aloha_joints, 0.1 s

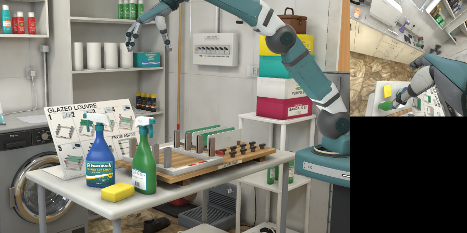R joints 34 30 36 77 0, 584 -340 505, 0 0 -100, 83 -57 0, 96, tips 15 -12 123, 21 106 124, 4 106 125. Torso joints 606. Base. Camera 1441 689 520, -67 -72 -17, -73 68 1
[0.601, 0.521, 0.631, 1.344, -0.001, 1.00, 0.015, -0.012, 0.123, 0.021, 0.106, 0.124, 0.004, 0.106, 0.125, 0.606, 0.000, 0.000, 0.000]

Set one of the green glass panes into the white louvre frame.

[0.603, 0.515, 0.640, 1.340, -0.002, 1.00, 0.015, -0.012, 0.123, 0.021, 0.106, 0.124, 0.004, 0.106, 0.125, 0.606, -0.014, 0.000, -0.001]
